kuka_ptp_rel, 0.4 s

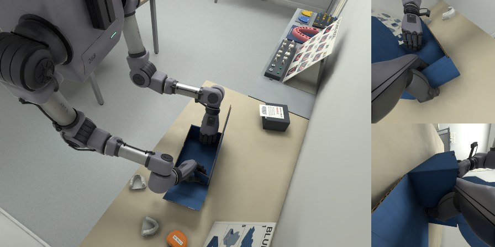R joints -10 -10 92 45 -54 -129, 429 -75 20, 69 8 -72, -4 100 7, 0, tips 13 40 124, 21 55 125, 5 51 126, -11 50 121, -29 53 109. L joints 5 -7 85 26 -88 -87, 400 137 19, 0 7 -100, -5 100 7, 17, tips 14 -31 123, 22 -63 124, 5 -64 124, -12 -65 121, -32 -65 110. Torso joints 651. Base. Camera 479 -512 944, -16 59 -79, 96 29 3

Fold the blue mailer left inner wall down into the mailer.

R: PTP_REL {A1 -0.12, A2 0.06, A3 0.23, A4 0.01, A5 -0.10, A6 0.09}
R: SET_thumb({thumb_x -3.2, thumb_y -13.3, thumb_z 5.0})
R: SET_index({index_x 1.2, index_y 7.4, index_z 3.2})
R: SET_middle({middle_x 0.0, middle_y 4.7, middle_z 1.8})
L: GRIP(21.7)
L: SET_thumb({thumb_x 1.0, thumb_y -1.0, thumb_z -0.1})
L: SET_index({index_x -0.3, index_y 0.6, index_z 0.5})
L: SET_middle({middle_x 0.0, middle_y -0.2, middle_z 1.0})
L: SET_ring({ring_x 0.5, ring_y 1.4, ring_z -0.2})
